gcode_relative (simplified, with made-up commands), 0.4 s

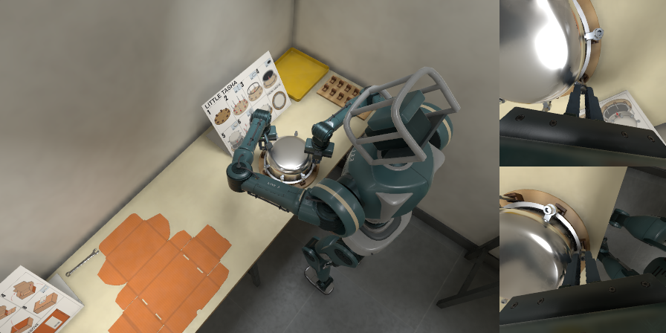R 301 -19 105, 0 0 -100, -82 -57 0, 11. L 505 103 104, 0 0 -100, 59 81 0, 10. Base. Camera -118 605 1381, 40 -27 -88, -65 -76 -6

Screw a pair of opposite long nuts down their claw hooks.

T1 G91 G1 X0.0 Y-0.4 Z-0.4 A0.0 B0.1 C-8.0 S25.6
T2 G91 G1 X0.0 Y0.0 Z0.0 A0.0 B-0.1 C-8.0 S25.3
